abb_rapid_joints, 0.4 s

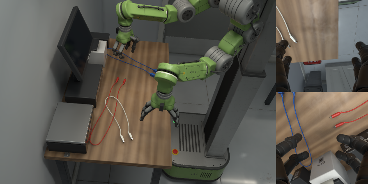R joints -24 2 54 49 49 -133 17, 512 -8 146, 0 0 -100, 56 83 0, 65, tips 18 -46 146, 18 35 137, -18 35 137, -18 -35 137. L joints 41 -37 71 77 57 -145 10, 323 409 155, -1 0 -100, -99 12 1, 126, tips 18 74 147, 18 -74 147, -18 -74 147, -18 74 147. Torso joints 799. Base. Camera 419 1145 1086, 0 -69 -73, -100 -7 6
T_ROB_R: MoveAbsJ [-23.7,2.2,53.8,49.3,49.1,-133.3,17.1], vmax, fine, tool0;
T_ROB_R: g_MoveTo 64.7;
T_ROB_R: Set_thumb [18.4,-45.9,146.3];
T_ROB_R: Set_index [18.4,34.8,137.2];
T_ROB_R: Set_middle [-18.4,34.8,137.2];
T_ROB_R: Set_ring [-18.4,-34.8,137.1];
T_ROB_L: MoveAbsJ [40.9,-36.9,70.9,77.0,57.3,-144.7,9.6], vmax, fine, tool0;
T_ROB_L: g_MoveTo 126.1;
T_ROB_L: Set_thumb [18.4,74.0,146.6];
T_ROB_L: Set_index [18.4,-74.1,146.5];
T_ROB_L: Set_middle [-18.4,-74.1,146.5];
T_ROB_L: Set_ring [-18.4,74.1,146.5];
Set_torso [798.6];
Set_base [0.0,0.0,0.0];

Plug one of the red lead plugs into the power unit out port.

T_ROB_R: MoveAbsJ [-25.3,2.8,52.7,46.0,45.4,-127.0,32.2], vmax, fine, tool0;
T_ROB_R: g_MoveTo 36.5;
T_ROB_R: Set_thumb [18.4,-28.6,130.6];
T_ROB_R: Set_index [18.4,22.0,130.7];
T_ROB_R: Set_middle [-18.4,22.0,130.7];
T_ROB_R: Set_ring [-18.4,-22.0,130.7];
T_ROB_L: MoveAbsJ [31.9,-25.9,61.0,76.0,57.8,-145.0,-23.6], vmax, fine, tool0;
Set_base [0.1,0.0,0.0];
